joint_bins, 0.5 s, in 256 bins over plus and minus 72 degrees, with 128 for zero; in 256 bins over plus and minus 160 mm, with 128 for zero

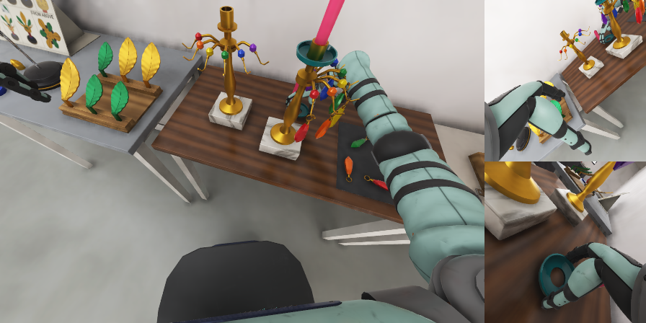R joints 66 43 -21 47 112 -96 -39, 664 -292 12, 0 0 -100, 36 93 0, 73, tips 13 -4 105, 18 82 105, 3 82 105. L joints 29 101 36 135 142 -103 73, 361 261 319, 0 -1 -100, -94 34 -1, 81, tips 13 10 103, 18 -89 104, 3 -90 105. Torso joints 147. Base. Head -6 47. Camera 201 -8 475, 47 -7 -88, -10 -99 3

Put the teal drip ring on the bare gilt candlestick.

131 132 128 133 132 122 136 183 128 128 128 127 127 128 128 128 128 128 128 128 128 128 128 128 255 128 128 128 128 128 128 128 128 128 128 128 128 128 128 128
